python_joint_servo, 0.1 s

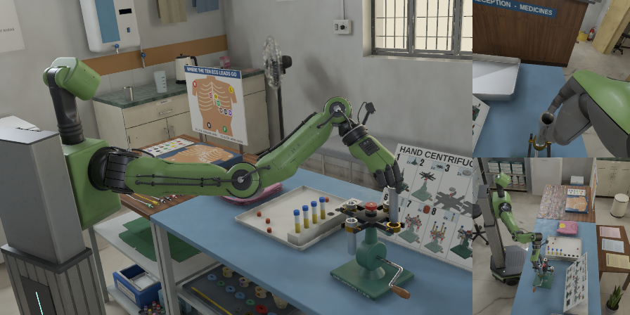R joints 63 73 51 -98 73, 319 -821 297, 29 -22 -93, -63 -78 -1, 13, tips 15 27 124, 15 66 126, 7 44 66, -10 42 59. Torso joints 597. Base. Camera -766 -1141 791, 77 55 -33, 55 -83 -10
arm.servo_j([1.108, 1.269, 0.885, -1.712, 1.282])
arm.gripper.move(0.013)
arm.move_thumb(0.015, 0.027, 0.124)
arm.move_index(0.015, 0.066, 0.126)
arm.move_middle(0.007, 0.044, 0.066)
arm.move_ring(-0.010, 0.042, 0.059)
torso.move(0.597)
base.move(0.000, 0.000, 0.000)

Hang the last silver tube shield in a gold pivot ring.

arm.servo_j([1.088, 1.267, 0.886, -1.718, 1.315])
arm.gripper.move(0.000)
arm.move_thumb(0.016, 0.032, 0.123)
arm.move_index(0.016, 0.061, 0.124)
